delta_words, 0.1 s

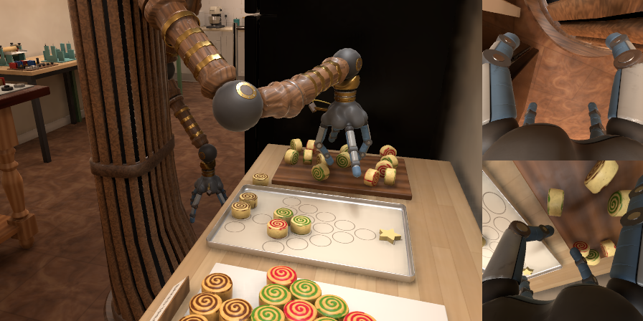R 303 457 1132, 5 100 0, 100 -5 2, 54, tips 0 -37 179, 143 0 160, 0 37 179, -146 0 158. L -150 918 1645, -1 100 0, -63 0 -77, 195, tips 0 110 179, 110 0 179, 0 -110 179, -110 0 179. Base. Camera 1442, 0 38 93, 100 0 0

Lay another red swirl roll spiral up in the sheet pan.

R right 44 away 44 ccw 1 tipright 2 close 1t500500500i503500497m500500500r500500500 L right 0 B500500500
